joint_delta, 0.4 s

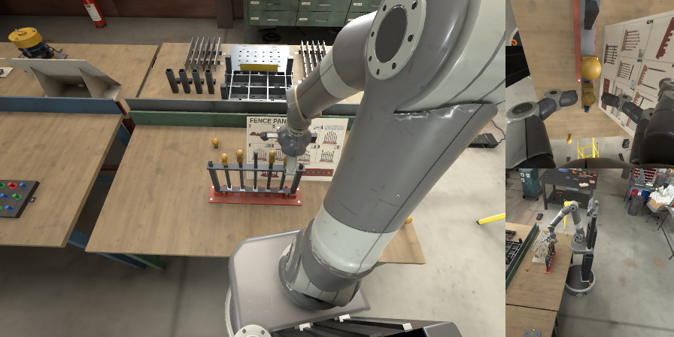R joints 29 8 21 136 -14 37 -1, 429 -55 293, 7 0 -100, 97 -23 7, 38, tips 0 -32 158, 30 119 161, 0 29 160, -30 118 162. Torso joints 862. Base. Head -10 58. Camera 9 144 957, 52 -9 -85, -17 -98 0

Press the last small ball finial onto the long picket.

R540407462473507657478499t500501500i500505496m500500500r500506495 B500500500
